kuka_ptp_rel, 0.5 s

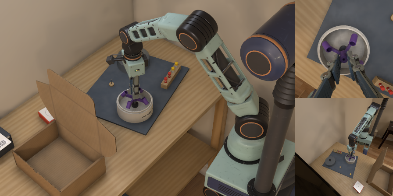R joints -21 28 -33 104 18 53 -69, 504 -42 109, 0 -1 -100, 76 -65 0, 17. Torso joints 293. Base. Camera -252 1063 1418, 38 -60 -71, -85 -53 -1

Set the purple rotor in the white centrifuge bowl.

PTP_REL {A1 -0.63, A2 1.75, A3 -1.02, A4 0.82, A5 2.11, A6 -1.59, A7 -1.75}
GRIP(10.6)
